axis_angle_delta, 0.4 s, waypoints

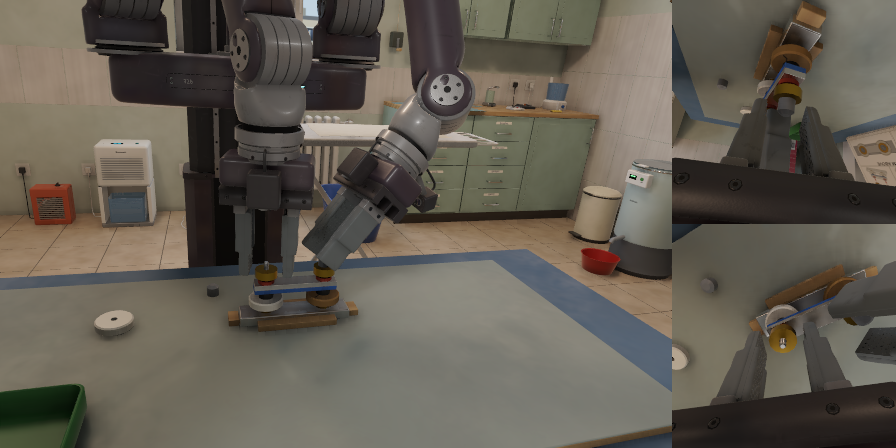R 473 -10 84, -1 -1 -100, 26 97 -1, 37. L 472 56 96, 14 -64 -75, 98 20 1, 33. Base. Camera 952 -72 308, -90 26 -34, 26 96 6

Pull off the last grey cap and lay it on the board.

right position: 0.0 -0.1 -0.7; rotation: 0.49 -0.83 0.27 0.4
left position: 0.0 0.0 0.0
base: 0.0 0.0 0.0
